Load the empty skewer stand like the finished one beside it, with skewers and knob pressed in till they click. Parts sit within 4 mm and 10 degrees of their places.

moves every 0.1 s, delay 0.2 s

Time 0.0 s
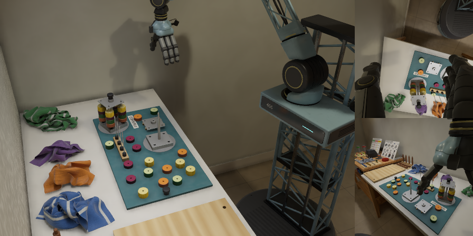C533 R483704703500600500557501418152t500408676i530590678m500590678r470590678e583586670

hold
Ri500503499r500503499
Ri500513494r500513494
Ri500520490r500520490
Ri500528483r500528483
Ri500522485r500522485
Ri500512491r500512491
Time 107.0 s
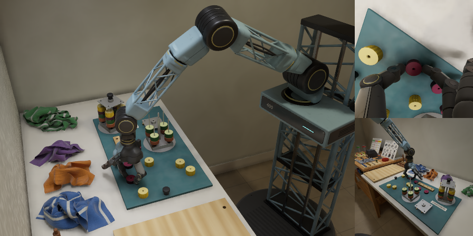C533 R458771549499600501420498560038t500468676i530620661m500529678r470623658e537618560

R500492500i500494504r500492506
R499482500t500506499i500496502r500492506
R500465501r500492505
R502454504i500503498r500492505
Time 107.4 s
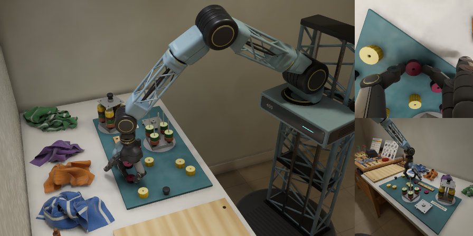C533 R457768549499600501420498560036t500469676i530606672m500528677r470614665e539616560

R506451514i500504497m500492498r500492505
R510456525i500504497r500492505
R514466537r500492505
R517475544500501499500r500492504
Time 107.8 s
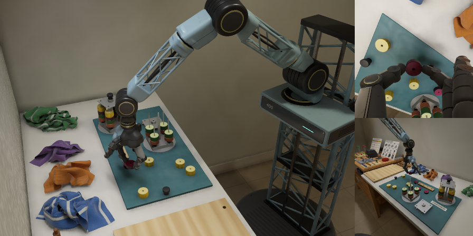C533 R460749554498600501420498560036t500469676i530603673m500528678r470604672e547603565

R519481547
R520482547
R520482547r500497501
R520482548
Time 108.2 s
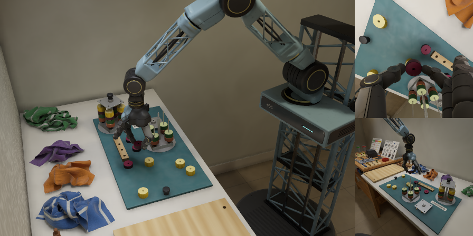C533 R467740573498600501420498560036t500469676i530602674m500528678r470597675e553592575

R519482548
R519482548
R520482547501501500500
R520482547
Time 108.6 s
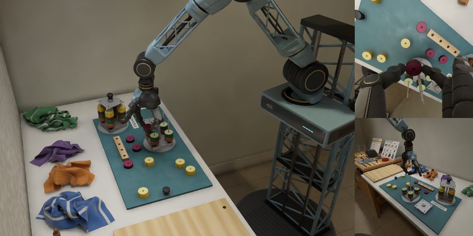C533 R475732594498600501420498560036t500469676i530602674m500528678r470594676e560583586

R519482547
R519484548
R518494545
R516505538
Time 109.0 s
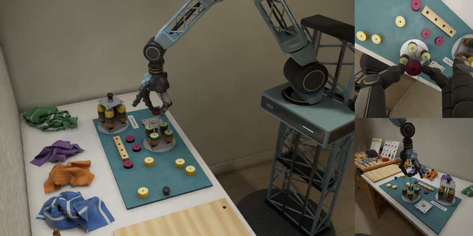C533 R483725614498600501421497561036t500469676i530602674m500528678r470594676e567577596

R510514524
R504517510
R501512502
hold
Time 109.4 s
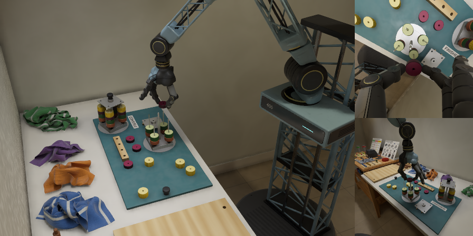C533 R488729625498600501421498561036t500469676i530602674m500528678r470594676e566577601

R501500500
hold
hold
hold
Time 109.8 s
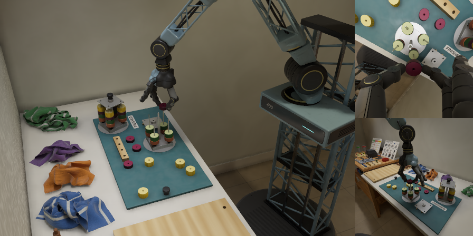C533 R488730625498600502421498561036t500469676i530602674m500528678r470594676e565578600

R499505501
R498510501
R498514501
R499515501
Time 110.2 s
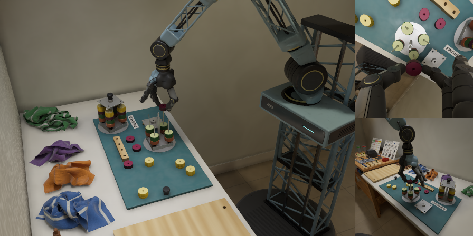C533 R488733625498600502421498561036t500469676i530602674m500528678r470594676e564579601

R501522500
R501528500
R500532500
R500530500t500504499i500505497m500494499
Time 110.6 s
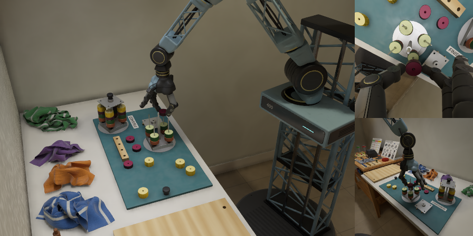C533 R487742625499600502421498561036t500469676i530602674m500528678r470594676e558583601

R500523500t500501500i500502499m500498500
R500515500t500499500i500501500m500501500
R500507500
Rt500499500
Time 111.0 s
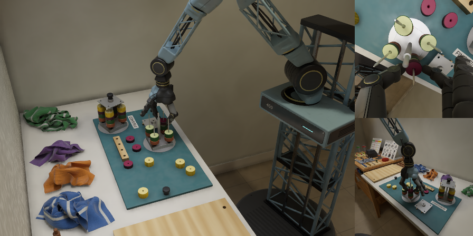C533 R487752625499600502421498561037t500468676i530603673m500529678r470594676e551588602

Rt500499500i500498501m500501500
Rt500496500i500503499m500504500r500506497
R500499500t500495500m500505500
R500490500500502500500t500496500i500508495r500511495
R500478500500503500500i500513491r500517490
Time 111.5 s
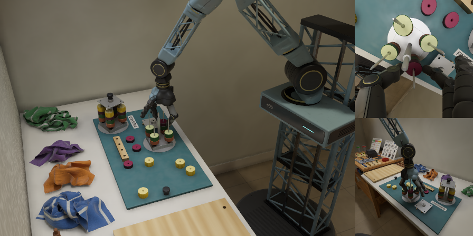C533 R487752625498600502421498561042t500466676i530604673m500532678r470597675e551588602

R500463499500507500500i500510493r500519488
R500454499500511500500i500513490r500515489
R494450495500513500500i500509492r500511492
R487454490500514499500i500508493r500506495
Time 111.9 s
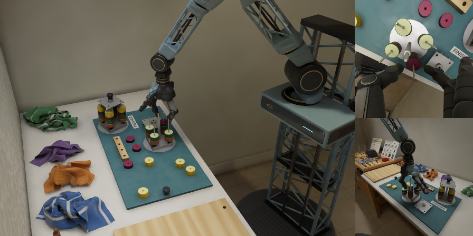C533 R487741625498600502426497567048t500463676i530614666m500535678r470616664e560582599

R475474481500514499500r500504497
R465496473500514499500i500503497
R459512469500514499500i500505496r500501499
R459517468500514500500
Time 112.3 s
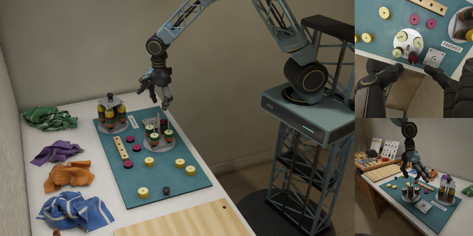C533 R480726620499600502441498580048t500463676i530620661m500535678r470624657e562581593

R462522470500513501500
R466528472500513501500i500504496r500503497
R474538479500513501500i500503497
R483545487500514501500i500503497
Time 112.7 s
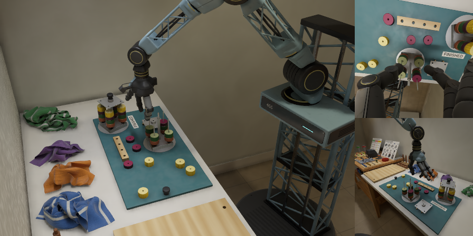C533 R464734607500600502458498591048t500463676i530622659m500535678r470622660e549593583

R492548495500513501500i500504496
R498546499500512501500
R500536500500508501500
R501524500500504501500i500503497
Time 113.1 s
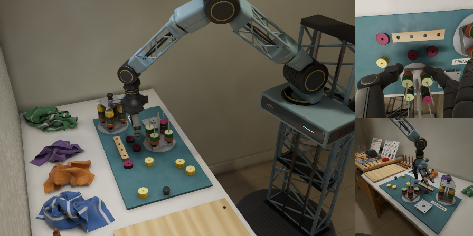C533 R458752602501600502476498597048t500463676i530622660m500535678r470622659e538606578

R501512500500502501500
hold
hold
Ri500503497
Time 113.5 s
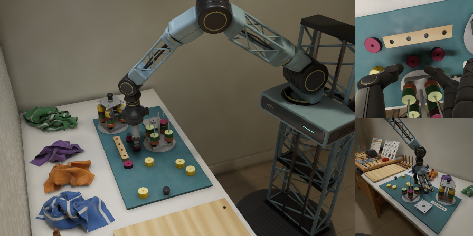C533 R458762601500600502483498598048t500463676i530621660m500535678r470622659e536610577

R500501500
R500506500
R500512500i500503497
R500517500
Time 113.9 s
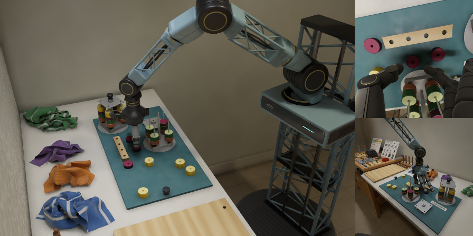C533 R458762601500600502483498598048t500463676i530620661m500535678r470622659e535611577

R500520500t500501500i500505495m500499500r500502498
R501517500t500505500m500495500
R501511500t500508500m500492500
R501505500t500505500m500495500
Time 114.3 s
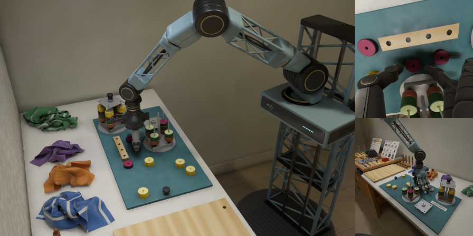C533 R458769601500600502483498598048t500463676i530619662m500534678r470622659e532615578

Rt500505500m500495500
Rt500501500m500498500
Rt500504499i500504497m500494498r500501499
R500500500t500506498i500499501m500491497r500497503
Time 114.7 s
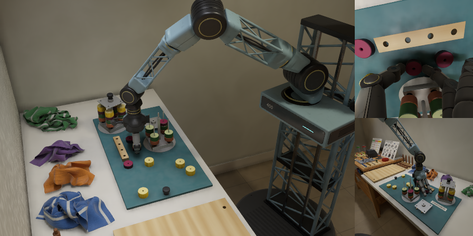C533 R458771601500600502483498598037t500469676i530619662m500529678r470621660e532616578

R500493500i500494504r500493506
R500483500500498500500t500506498i500491507r500492506
R503473500500492500500t500506499i500492506r500492506
R506469500500486500500i500492505r500493505
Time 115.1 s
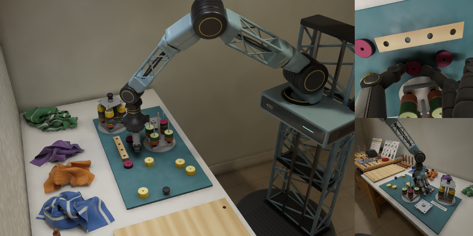C533 R458768601500600502482498598035t500470675i530615665m500528677r470615665e533614578

R509468500500483500500i500493505r500493504
R511468501500482499500i500494504r500496503
R512468501500481499500i500495503r500496502
R512468501500481500500i500499500r500496502
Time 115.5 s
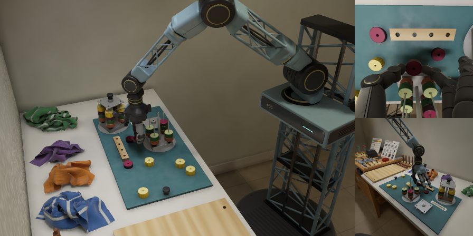C533 R461755602499600502460498592035t500470676i530607671m500528678r470607671e540603581

R512468500500481500500i500499500r500500499
R513468501500481499500i500498501r500505497
R512469501500482499500i500495502
R512469501500482499500
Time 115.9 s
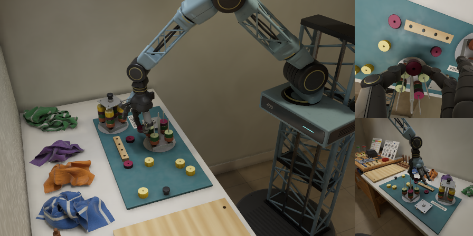C533 R467741602498600502436497577035t500470676i530604672m500528678r470601674e550592586

R512468500500482499500i500496502
R513468501500481499500i500495502
R512469501500481500500
R512471501499482500500
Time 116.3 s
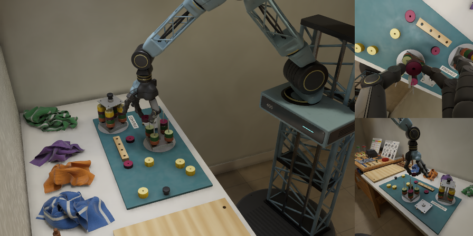C533 R472728602498600502418497557035t500470676i530598675m500528678r470607671e559583590

R514483501500482499500
R513498501500482499500
R508514500500482499500
R504524500500484499500
